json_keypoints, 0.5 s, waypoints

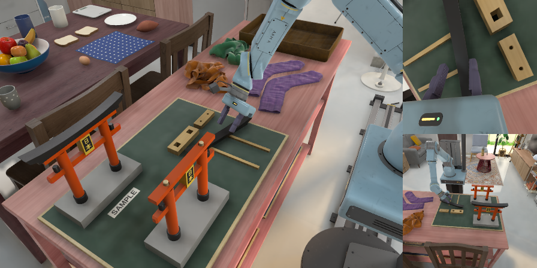R 577 93 64, 19 60 -78, 95 -31 0, 42. Base. Camera 232 748 660, 41 -63 -66, -85 -52 -3
{"arm": {"points": [554.2, 20.9, 157.2, 547.1, 102.2, 63.9, 606.5, 83.1, 63.6]}, "base": [0.0, 0.0, 0.000]}

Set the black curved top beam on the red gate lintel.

{"arm": {"points": [557.1, 43.8, 126.3, 551.5, 124.5, 32.9, 608.0, 106.4, 32.7]}, "base": [0.1, -0.2, 0.000]}
